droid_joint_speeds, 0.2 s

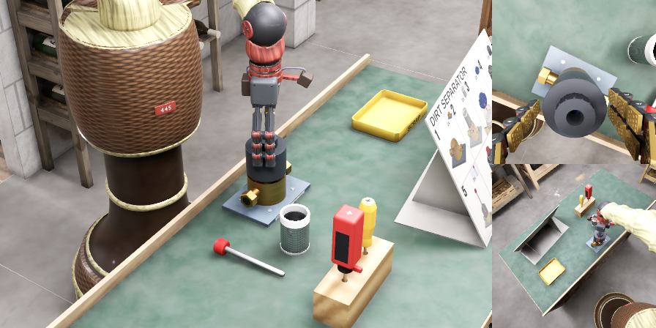R joints -1 28 27 75 0 49 129, 692 7 138, 1 -1 -100, 78 -62 1, 98. Torso joints 248. Camera 1897 -740 1102, -71 41 -58, 52 85 -3

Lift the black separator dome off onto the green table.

[0.01, 0.00, 0.01, 0.00, 0.02, -0.02, 1.91, 0.47, 0.000]
